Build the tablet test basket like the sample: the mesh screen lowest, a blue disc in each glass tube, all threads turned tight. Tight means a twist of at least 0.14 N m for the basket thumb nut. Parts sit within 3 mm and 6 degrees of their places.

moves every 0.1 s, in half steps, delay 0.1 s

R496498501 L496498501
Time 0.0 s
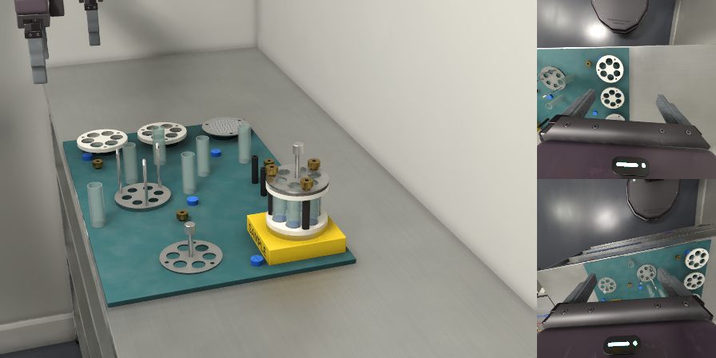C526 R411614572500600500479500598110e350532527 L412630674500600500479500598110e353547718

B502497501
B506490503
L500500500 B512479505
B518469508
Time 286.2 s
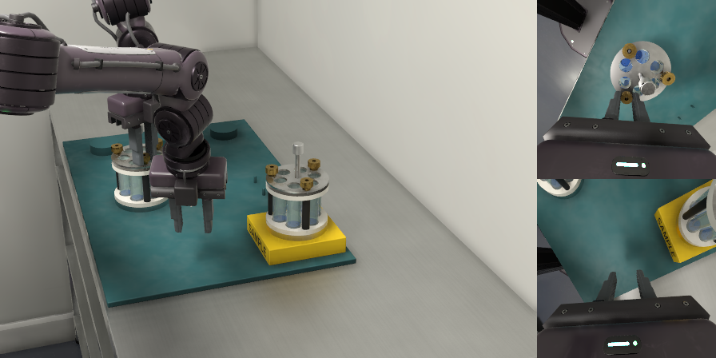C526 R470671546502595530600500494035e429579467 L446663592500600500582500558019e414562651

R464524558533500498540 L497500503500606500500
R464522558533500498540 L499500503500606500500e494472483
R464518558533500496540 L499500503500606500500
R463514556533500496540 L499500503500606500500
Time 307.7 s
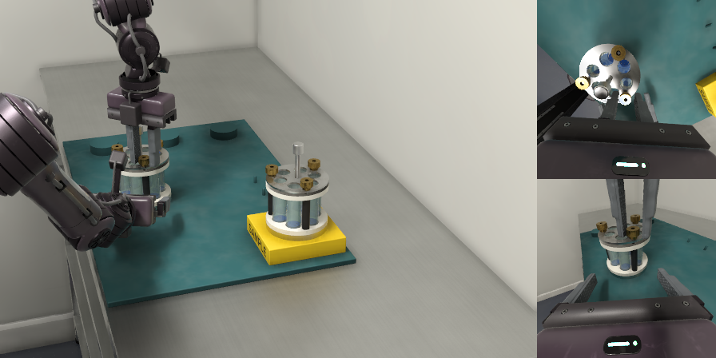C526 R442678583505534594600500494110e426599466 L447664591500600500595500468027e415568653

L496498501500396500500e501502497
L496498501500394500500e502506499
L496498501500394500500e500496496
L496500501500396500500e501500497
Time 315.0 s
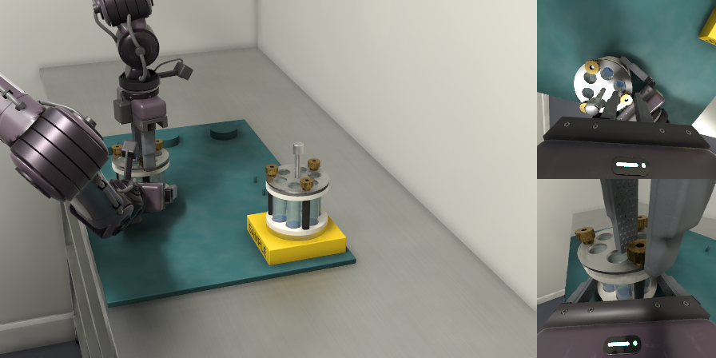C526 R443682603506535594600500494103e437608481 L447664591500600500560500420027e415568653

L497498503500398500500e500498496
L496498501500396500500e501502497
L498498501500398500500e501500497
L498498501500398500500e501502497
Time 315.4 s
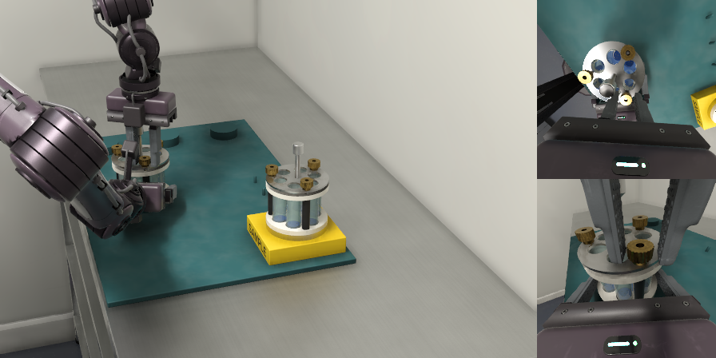C526 R443682603506535594600500494103e437608481 L447664591500600500599500486027e415568653

L498498501500398500500e500500500
L496500501500398500500e500500500
L496500501500398500500e500496496
L496498501500396500500
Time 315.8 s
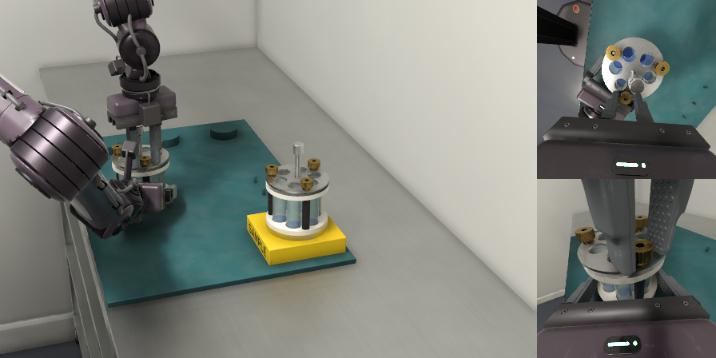C526 R443682603506535594600500494103e437608481 L447664591500600500581500559027e415568652

L498498501500396500500e501510504
L498500501500404500500e501502497
L496498501500442500500
L496498501500480500500
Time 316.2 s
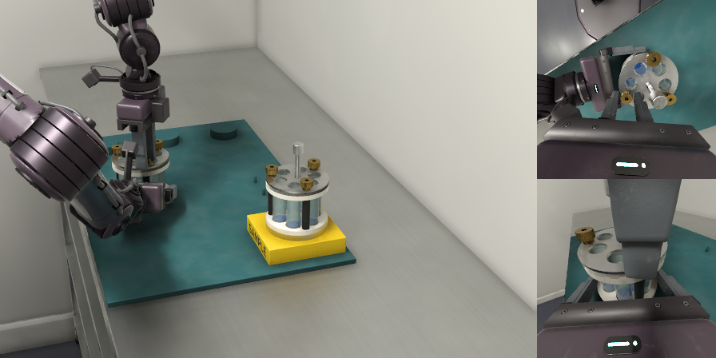C526 R443682603506535594600500494103e437608481 L447664591500600500512500599027e415568653

hold
L499500503500500500473
hold
hold
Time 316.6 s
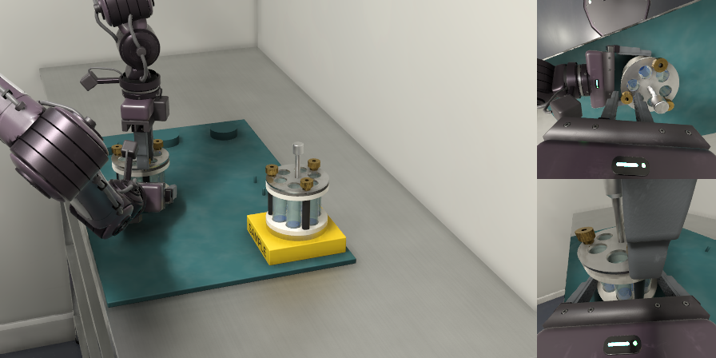C526 R443682603506535594600500494103e437608481 L447664591500600500508500600027e415569653

hold
hold
hold
hold
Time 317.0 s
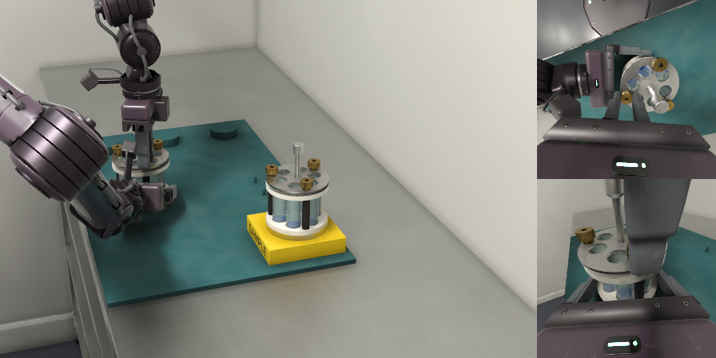C526 R443682603506535594600500494103e437608481 L447664591500600500509500600020e415569653

hold
L496498501499544498500
L496498501499586498500e498476488
L496498501500600500500
L496498501500602500500
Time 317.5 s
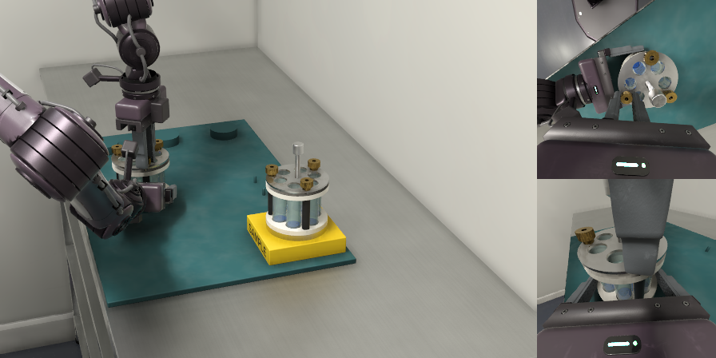C526 R443682603506535594600500494103e437608481 L447664591500600500548500588019e414565651

L497498503500602500500e494470485
L497498503500602500500
L497498503500602500500
L499498503500602500500e494470479
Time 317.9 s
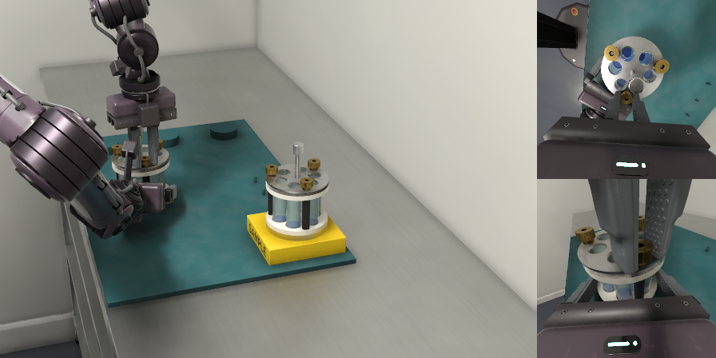C526 R443682603506535594600500494103e437609481 L447664591500600500593500538019e414560649

L500498504500604500500
L500498504500604500500
L500498504500602500500e490470474
L500498504499602498500
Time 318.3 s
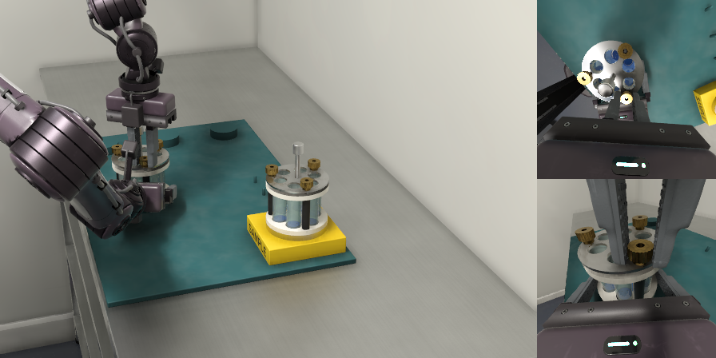C526 R443682603506535594600500494103e437608481 L446664591500600500592500461019e412554645

L501498504501602497500
L501498504501600497500
L501498502499602498500e495486481
L503498501499604498500e498496490
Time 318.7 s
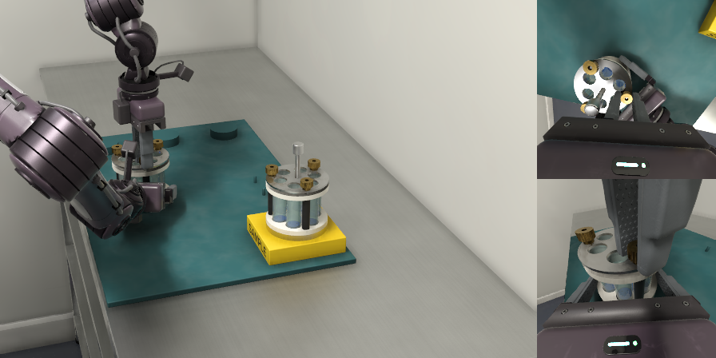C526 R443682603506535594600500494103e437609481 L446664591499600500539500408019e410548640

L503498501499602498500e500500496
L503498501499602498500e502502499
L500498500499604498500e502502499
L498498501499604498500e501502497
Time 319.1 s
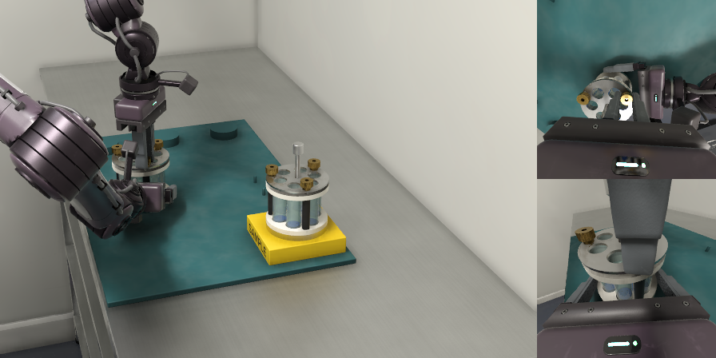C526 R443682603506535594600500494103e437608481 L447664591500600500463500407019e409547638

L498498501500606500500e501502497
L498498501500606500500e503506501
R498498501500500500500 L499498503500604500500e501502497
L499498503500604500500e500500496
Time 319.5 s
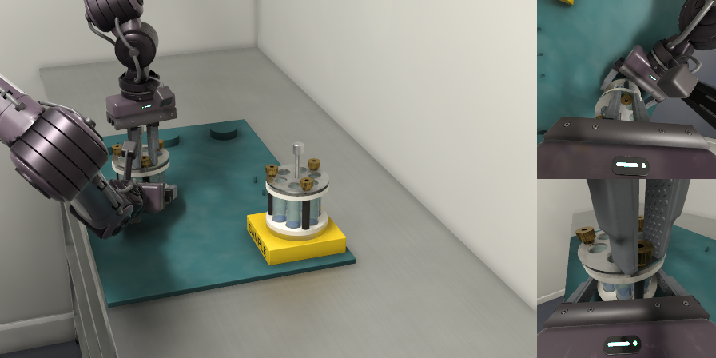C526 R443682603506535594600500494103e437609481 L447664591500600500409500459020e409547639

L500500504500604500500e502502499
L501500502499606498500e500500496
L501500502499604498500e500500496
L500498500500604500500
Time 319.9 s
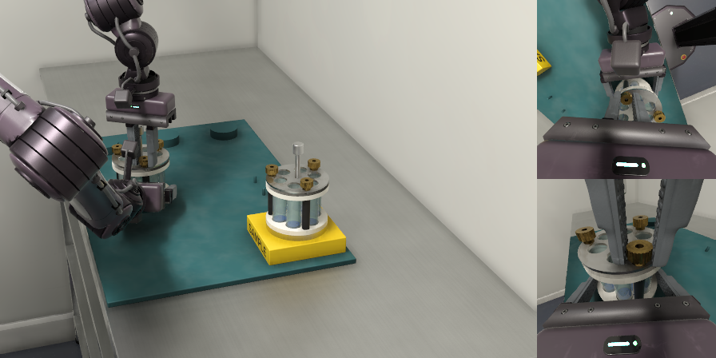C526 R443682603506535594600500494103e437609481 L446664591500600500410500544020e409546638

L500498500500606500500
L500498500499598498510
L499498498499562498507
L497498499500524500500
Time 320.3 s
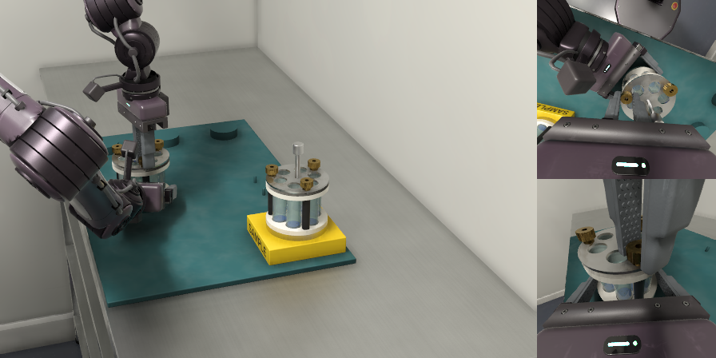C526 R443682603506535594600500493103e437609481 L447664591500600500461500592020e407542633

hold
hold
hold
hold
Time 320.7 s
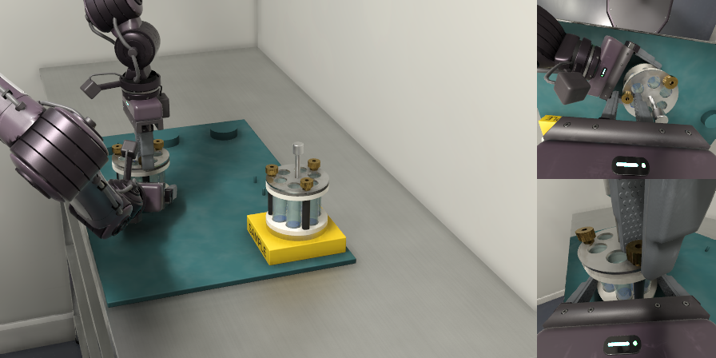C526 R443682603506535594600500493103e437609481 L447664591500600500466500594027e407542633

hold
L496500501500456500500
L498500501500414500500
L498498501500400500500
L496498501500398500500
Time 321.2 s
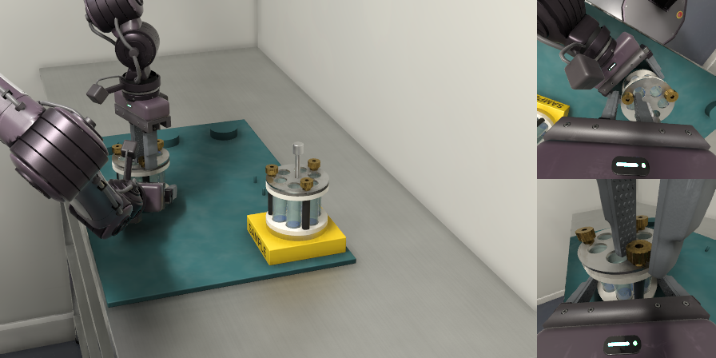C526 R443682603506535594600500493103e437609481 L447664591500600500431500572027e408545636

L496498501499398498500
L498498501500398500500
L498500501500398500500
L496500501500398500500
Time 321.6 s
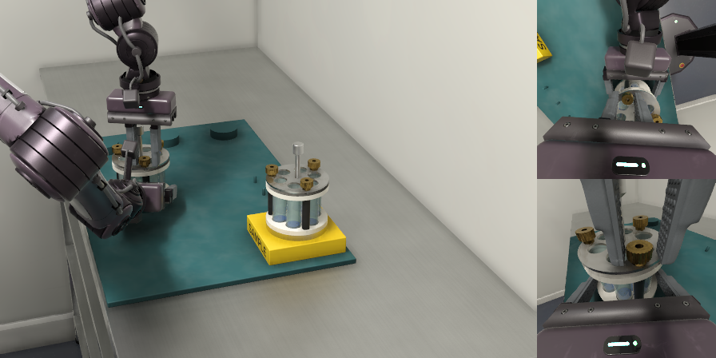C526 R443682603506535594600500494103e437609481 L447664591500600500400500493027e412553644

L496498501500398500500
L498498501500398500500
L498500501502398499500e507526512
L498500501502398499500
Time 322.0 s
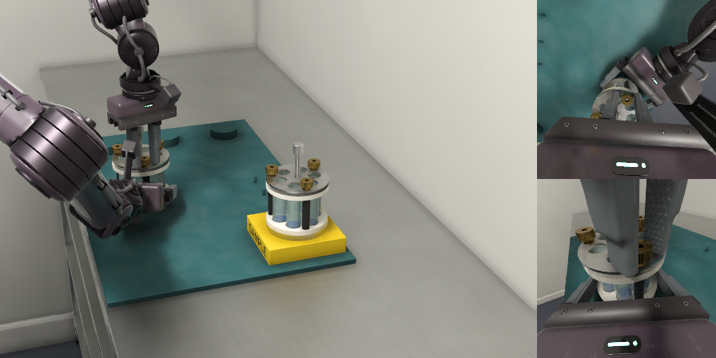C526 R443682603506535594600500494103e437609481 L447664591500600500427500432027e413558648

L496498501500398500500
L496498501500398500500
L496498501500400500500
L498498501499398498500
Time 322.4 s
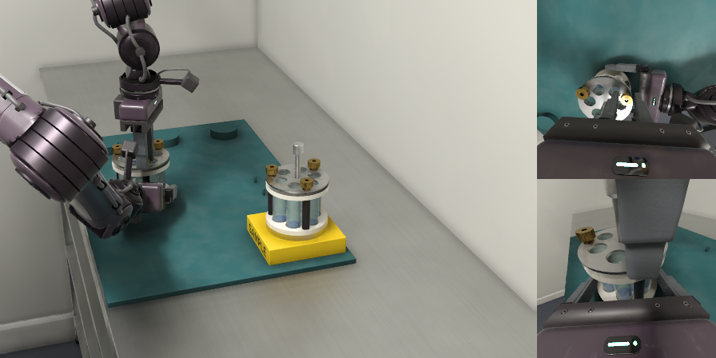C526 R443682603506535594600500494103e437609481 L447664591500600500496500400027e414564651

L498500501500398500500e504520505
L496500501500398500500e502498493
L498498501502398499500
L497498499500398500500e501500497
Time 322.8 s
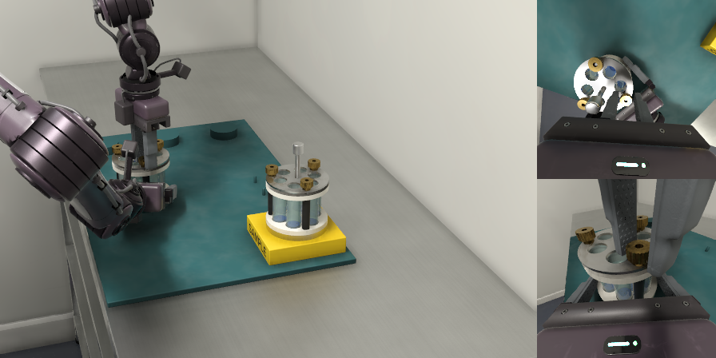C526 R443682603506534594600500494103e437609481 L447664591500600500574500432027e415568652

L496500501500398500500e500498500
L496498501500398500500e499496498
L497498499500398500500e501502497
L498498501500398500500e501502497
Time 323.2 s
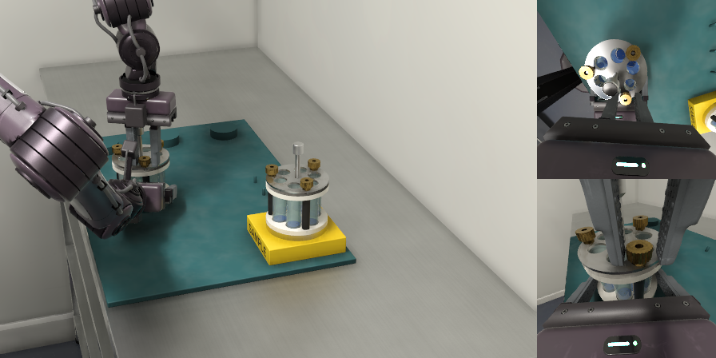C526 R443682603506534594600500494103e437609481 L447664591500600500600500494027e415568652

L496500501500398500500e502508499
L496498501500398500500e500500500
L498498501500398500500e501502497
L498498501500398500500e500498496
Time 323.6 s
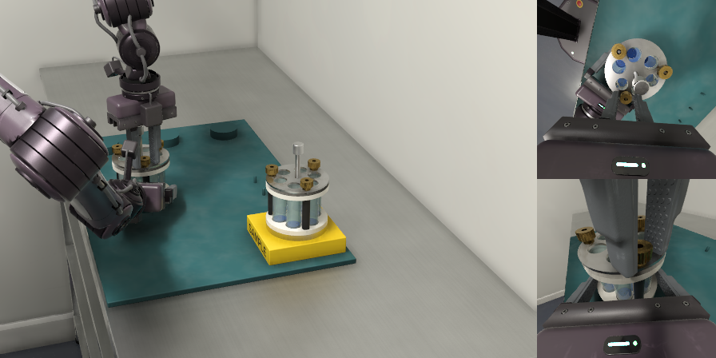C526 R443682603506535594600500494103e437609481 L447664591500600500575500566027e415568652

L496500501500398500500e501504502
L496496501500404500500
L496482501500440500500
L496462501e494480502
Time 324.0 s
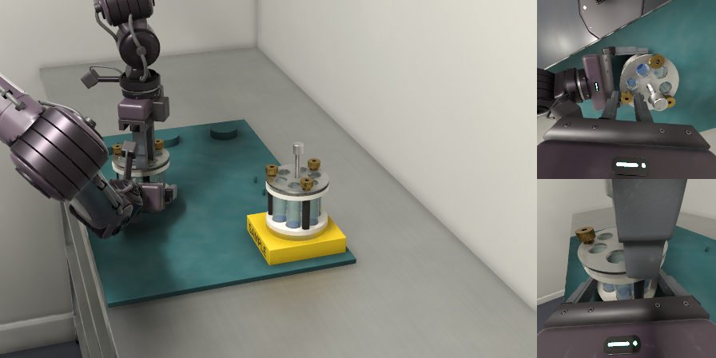C526 R443682603506535594600500494103e437609481 L447663591500600500514500599027e415569653

L498434501e486444497
L498418507e476422498
L504436539e470434517
L509470571500500500500e470466541
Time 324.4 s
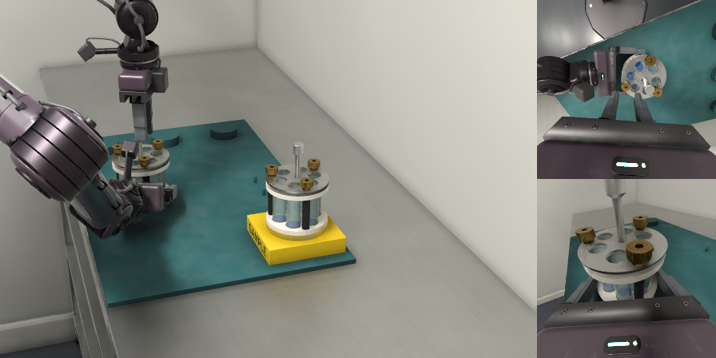C526 R443682603506534594600500493103e437609481 L447648594500600500511500599027e410556655

L514496584e474494552
L512514579e482508545
L507536547e496518525
L501550515
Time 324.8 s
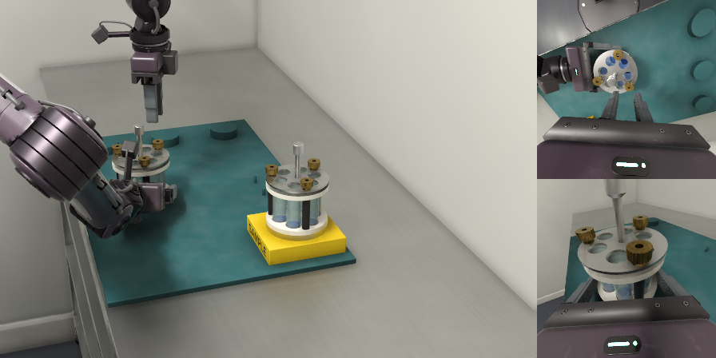C526 R443682603506535594600500494103e437608481 L450651609500600500511500599027e406556664

L498542501
L497524499e509524501
L496510500
L496502501
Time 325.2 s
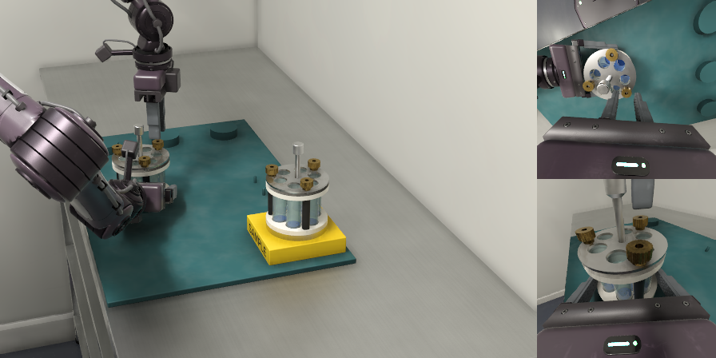C526 R443682603506534594600500494103e437609481 L450658609500600500511500599027e408560664

hold
hold
hold
L498510501
L498520501
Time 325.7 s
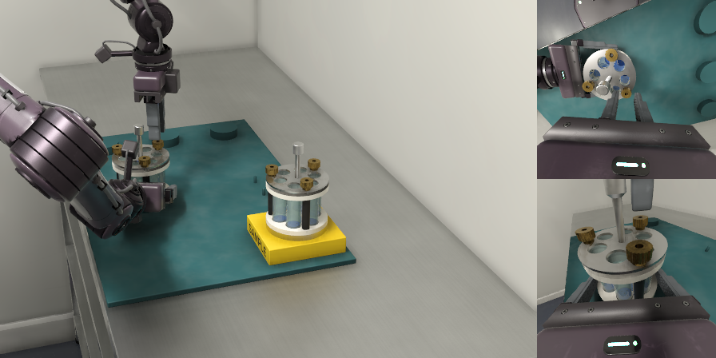C526 R443682603506535594600500494103e437609481 L450659609500600500511500599027e408561664

L498522501
L498520501
L498514501
L496508501
